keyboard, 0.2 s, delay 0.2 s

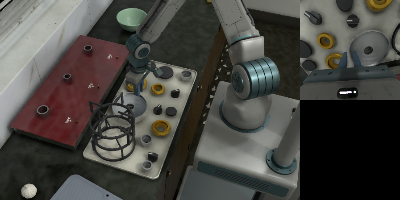R -33 1012 969, 0 100 1, -50 1 -87, 17. Camera 1067, 1 74 67, 100 -1 0

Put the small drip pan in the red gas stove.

> f2
